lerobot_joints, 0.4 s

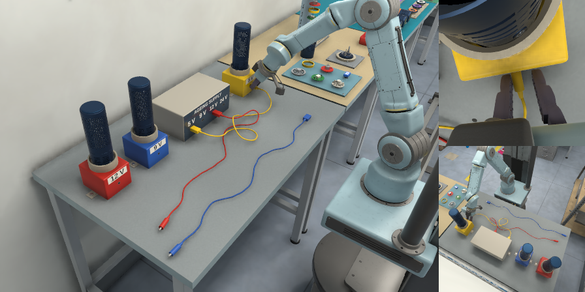R joints 16 24 14 110 -19 20 3, 611 -36 42, 49 0 -87, 0 -100 0, 25. Torso joints 320. Camera -22 1079 773, 45 -64 -63, -81 -59 3
{"j1.pos": 15.5, "j2.pos": 24.3, "j3.pos": 14.3, "j4.pos": 110.3, "j5.pos": -18.6, "j6.pos": 19.6, "j7.pos": 3.2, "grip.pos": 34, "t1.pos": 319.9}

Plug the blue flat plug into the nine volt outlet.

{"j1.pos": 16.7, "j2.pos": 20.0, "j3.pos": 15.7, "j4.pos": 111.8, "j5.pos": -17.9, "j6.pos": 22.9, "j7.pos": 1.8, "grip.pos": 34, "t1.pos": 319.9}
